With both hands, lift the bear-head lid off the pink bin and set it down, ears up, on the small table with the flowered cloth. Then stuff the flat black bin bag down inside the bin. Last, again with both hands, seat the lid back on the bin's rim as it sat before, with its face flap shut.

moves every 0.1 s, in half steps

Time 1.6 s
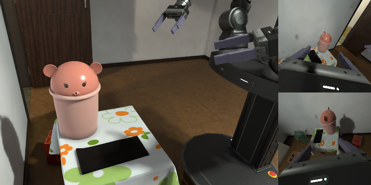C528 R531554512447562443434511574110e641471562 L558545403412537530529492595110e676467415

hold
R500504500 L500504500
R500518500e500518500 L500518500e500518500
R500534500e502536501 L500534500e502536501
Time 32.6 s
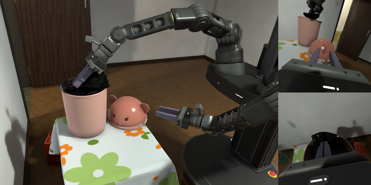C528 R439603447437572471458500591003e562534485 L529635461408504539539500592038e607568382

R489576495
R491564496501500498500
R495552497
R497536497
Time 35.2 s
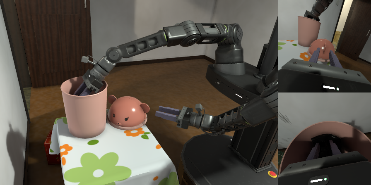C528 R436621445439574472458500591041e557550488 L529635461408504539539500592038e607568382

hold
hold
hold
hold
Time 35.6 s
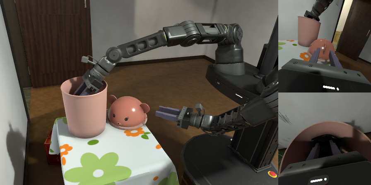C528 R436621445439574472458500591041e557550488 L529635461408504539539500592038e607568382

hold
hold
hold
hold
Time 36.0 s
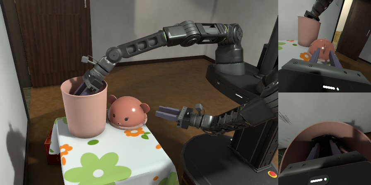C528 R436621445439574472458500591041e557550488 L529635461408504539539500592038e607568382

hold
hold
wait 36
R503490503
R505480503
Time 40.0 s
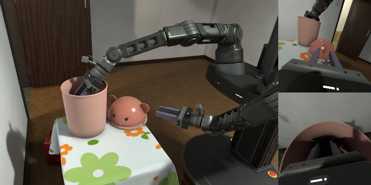C528 R436621445439574472458500591041e557549487 L529635461408504539539500592038e607568382

R507464504499500502500
R511448505
R516428508499500502500
R520414511499500504500e530432487
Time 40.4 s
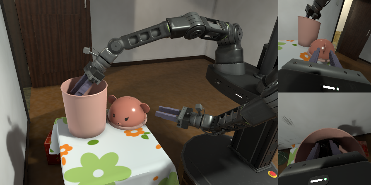C528 R438610446438573471458500591041e560539486 L529635461408503539539500592038e607568382

R526406513499500504500
R529406514498500506500
R534420519496504507500
R545440526495506509500
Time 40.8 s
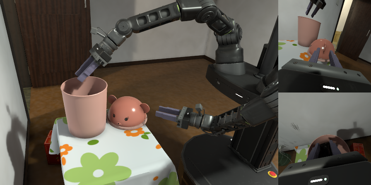C528 R444590449434569470459500591041e569521485 L529635461408503539539500592038e607568382

R555466533497510512500
R565494542494514513500
R567516545495514511500
R560522541498514508500e485450612
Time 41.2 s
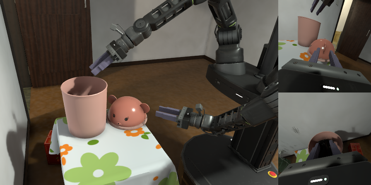C528 R458588457425562474468500595041e576502499 L529635461408503539539500592038e607568382

R549516534500512508500
R549518527497512510500
R553524533497518510500
R557532536498524508500
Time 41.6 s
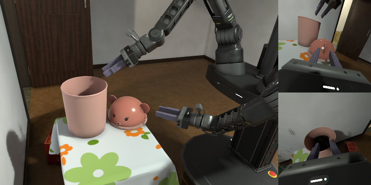C528 R469593465419556482479499598041e575498514 L529635461408504539539500592038e607568382

R551538532498528506500
R542542528499532502500
R538546527500534500500
R536546526500534500500
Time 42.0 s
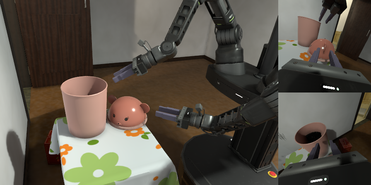C528 R478600470416554498498500600041e575500507 L529635461408504539539500592038e607568382

R536546526501534498500
R535546524501534498500
R529548522500532500500
R522552520500526500500
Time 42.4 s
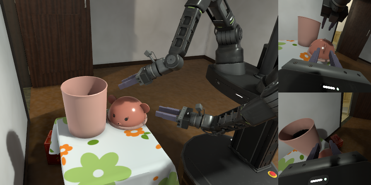C528 R486613476419554522526500596041e573506498 L529635461408504539539500592038e607568382

R510550517501520498500
R501546513501514498500
R494536509
R493524504
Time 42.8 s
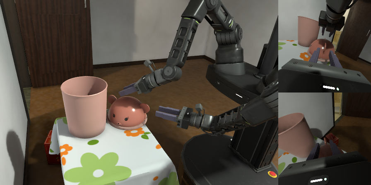C528 R486623479422555531537499593041e569514492 L529635461408504539539500592038e607568382

hold
hold
hold
hold
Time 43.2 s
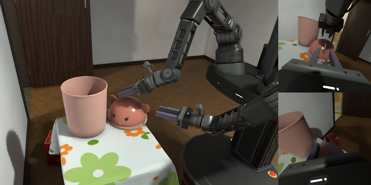C528 R486624479422555531537500593041e568515492 L529635461408504539539500592038e607568382

R490506506500502500497 L488500507
R477516510 L474500514
R462526517 L457500522500498500500
R455530521498502499500 L447500527
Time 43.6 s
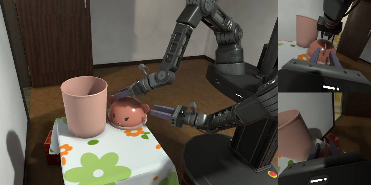C528 R481628481422555532538499593038e565519492 L524636463408503539539500592038e605570385

R457528522 L450500524
R466524518499500502500 L460500518
R479514509 L472498511
R488506505 L485500509
